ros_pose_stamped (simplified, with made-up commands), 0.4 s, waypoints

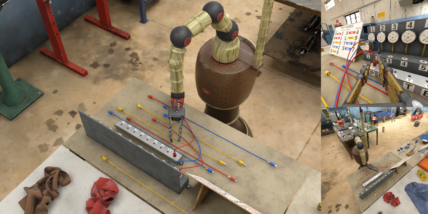R 628 125 97, 77 62 -16, 62 -78 -2, 28. Base. Camera 1509 977 1792, -44 -48 -76, -69 72 -6
pose: {position: {x: 0.6277, y: 0.1246, z: 0.0965}, orientation: {x: -0.723, y: -0.243, z: -0.608, w: 0.222}}
gripper: {position: 0.0277}
base: {forward: 0.0000, left: 0.0000, turn_left: 0.000}

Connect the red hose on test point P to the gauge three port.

pose: {position: {x: 0.5567, y: 0.0047, z: 0.1446}, orientation: {x: -0.779, y: -0.396, z: -0.426, w: 0.234}}
base: {forward: 0.0000, left: 0.0001, turn_left: 0.000}
